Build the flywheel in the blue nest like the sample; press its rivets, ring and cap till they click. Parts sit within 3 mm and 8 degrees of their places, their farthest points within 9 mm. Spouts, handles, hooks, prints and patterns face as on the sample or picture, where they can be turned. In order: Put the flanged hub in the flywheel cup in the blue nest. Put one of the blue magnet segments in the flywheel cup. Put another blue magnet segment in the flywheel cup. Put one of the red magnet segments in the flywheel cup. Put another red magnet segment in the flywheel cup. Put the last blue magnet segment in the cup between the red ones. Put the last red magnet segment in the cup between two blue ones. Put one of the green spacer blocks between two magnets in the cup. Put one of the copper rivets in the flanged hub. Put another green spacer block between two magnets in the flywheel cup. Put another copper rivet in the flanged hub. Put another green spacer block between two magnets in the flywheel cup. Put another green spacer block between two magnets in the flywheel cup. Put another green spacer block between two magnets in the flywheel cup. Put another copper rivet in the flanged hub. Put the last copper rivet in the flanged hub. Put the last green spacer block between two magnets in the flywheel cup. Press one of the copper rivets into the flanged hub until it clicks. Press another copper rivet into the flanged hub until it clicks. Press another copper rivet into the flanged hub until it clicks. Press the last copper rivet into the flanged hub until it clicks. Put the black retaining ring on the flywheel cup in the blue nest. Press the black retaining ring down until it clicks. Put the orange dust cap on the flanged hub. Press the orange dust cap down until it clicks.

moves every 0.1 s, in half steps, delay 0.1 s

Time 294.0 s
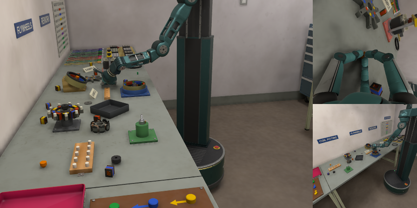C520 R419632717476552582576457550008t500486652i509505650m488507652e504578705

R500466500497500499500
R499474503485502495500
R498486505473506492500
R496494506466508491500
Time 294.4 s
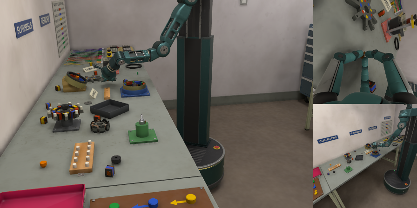C520 R419626717478558578575459552008t500486652i509505650m488507652e505579706

R496496506464508491500
R498498505464508491500
R500498506464510491500
R499498507462510492500
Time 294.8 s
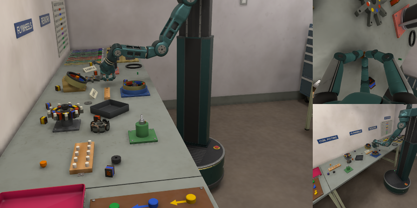C520 R418626717486578561576469557008t500486652i509505650m488507652e503579710

R499498507462508492500
R499498507462508492500
R499500507462508492500
R499500507463508494500
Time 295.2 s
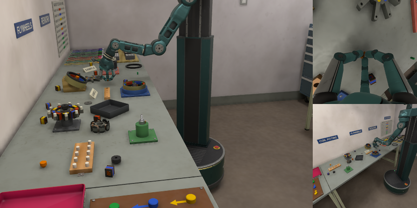C520 R419626718494592539578480559008t500486652i509505650m488507652e501578716

R499500507463508494500
R500502506462510497500
R500502506462510497500
R500502506462508497500
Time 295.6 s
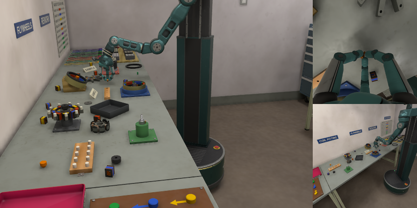C520 R418627719499599513582494558008t500486652i509505650m488507652e499577722

R499502507462508497500
R500504506462508498500
R500504506461508499500
R500504506461508499500
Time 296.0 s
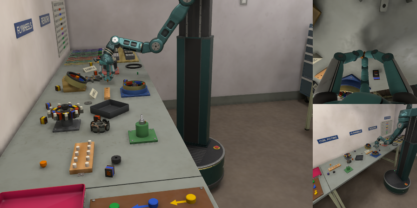C520 R418627719500599485585507553008t500486652i509505650m488507652e499577728

R500502506461508499500
R502504506463508500500
R502506504463508500500
R502512504468508501500
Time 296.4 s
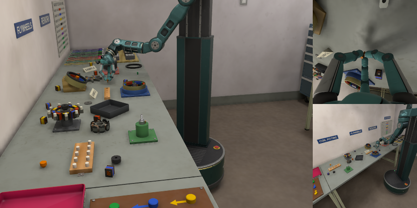C520 R419628719499591459587521544008t500486652i509505650m488507652e499576735

R500516504477506501500
R501518502487504501500
R500516500
R501510497
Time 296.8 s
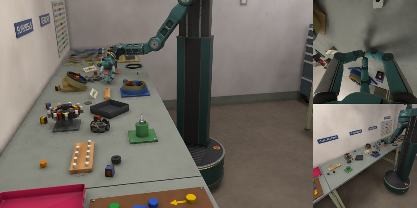C520 R419631720497584446589527537008t500486652i509505650m488507652e498575738

hold
hold
hold
R500500496513498499500
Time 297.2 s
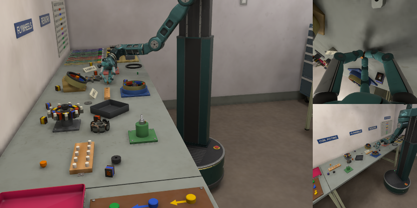C520 R419632719497584446589527537008t500486652i509505650m488507652e498575738

R501496493524498501500
R501496493520500500500
hold
hold
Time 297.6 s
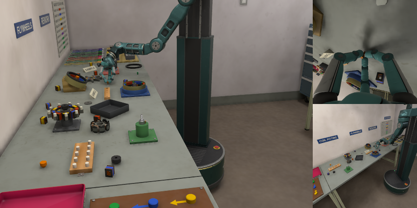C520 R419631719497590456589523540008t500486652i509505650m488507652e500577735

hold
Rt500501499m502499499
Rt500499500m501500500
R500500500i501501500m499501500
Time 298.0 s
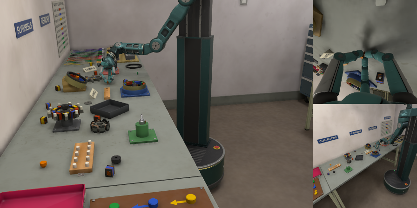C520 R419631719497590456589523540009t500486652i509505650m488507652e500577735

Rt500499500i502501500m498501500
Rt500498500i502501500m498501500
hold
Ri502501501m499501500
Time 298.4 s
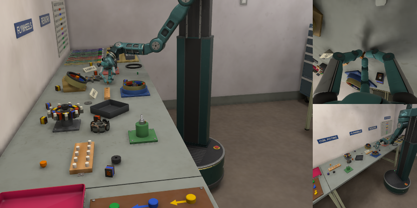C520 R419631719497590456589523540013t500484652i510506650m486508652e500577735

Ri504502501m499501500
Rt500499500i504502502
Rt500499501i503502502
Ri502501501
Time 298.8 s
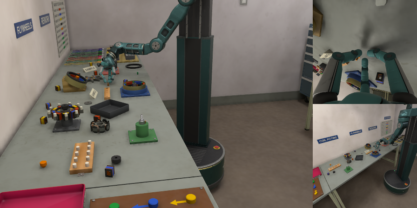C520 R419631719497590456589523540017t500483652i514508651m485509652e500577735

hold
Rm499500500
hold
hold
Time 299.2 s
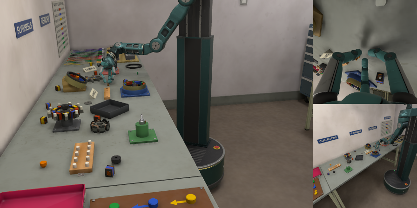C520 R419631719497590456589523540019t500482653i515509652m485509652e500577735

hold
R499496498506496500500i501500500
R498492496515494500500
R499488492525492498500
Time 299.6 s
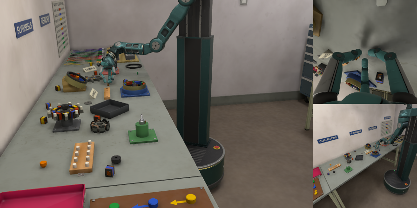C520 R419631719498591459588521542019t500482653i515509652m484509652e500577735

R499486487533490497500
R499484487537490500500
R501486487538490502500
R503492486538492502500
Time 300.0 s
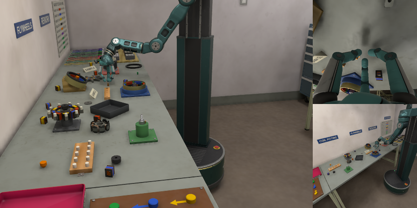C520 R418628717500598481585510551019t500482653i516509652m484509652e499577730

R504492483538492502500
R504494483538492502500
R503494481538490502500
R503496481536490504500
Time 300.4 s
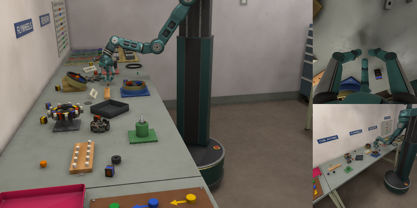C520 R419627715500600508582496557019t500482653i516509652m484509652e499577723

R503496481537492506500
R504500483537492506500
R504500483537492506500
R504502483537492506500
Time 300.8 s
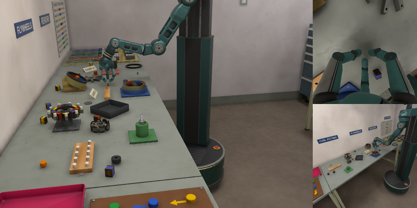C520 R419626712495594534579483560019t500482653i516509652m484509652e501578716

R504504483537492506500
R504506483535490507500
R505508485535490507500
R504512490536492509500
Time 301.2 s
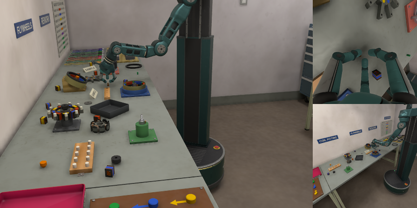C520 R420627709488582556576471558019t500482653i516509652m484509652e502578710

R501514493534492509500
R500516496522494506500
R499514498510496502500
R500508500
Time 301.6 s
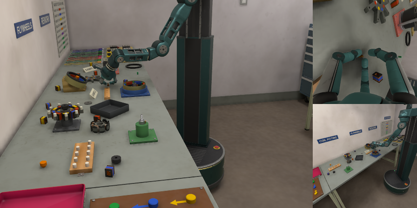C520 R420629708481568571575463555019t500482653i516509652m484509652e504578705

R503504501500500500500
hold
R500500500
hold
Rt500503499i498499500m502499500
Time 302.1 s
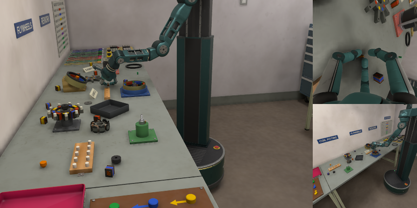C520 R420630708481568571575463555019t500482653i516509652m484509652e504578705

Rt500506499i496498500m504498500
Rt500505500
Rt500504500i496498500m504498500
Rt500501500i499499500m502499500
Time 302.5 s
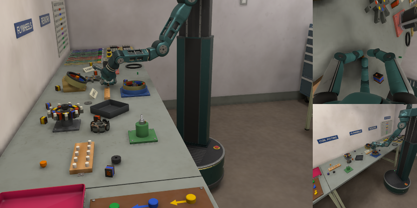C520 R420630708481568571575463555012t500487652i513507652m487507652e504578705

Rt500504498i494497497m506497497
Rt500501500i499500500m501500500
Rt500503499i496498498m504498498
Rt500506497i494496497m508496496
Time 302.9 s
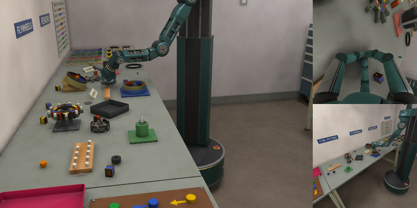C520 R420630708481568571575463555006t500489652i509505651m490506652e504578705

Rt500508496i491495495m510494494
hold
hold
R501496502493500499500t500504498i499500500m506496497
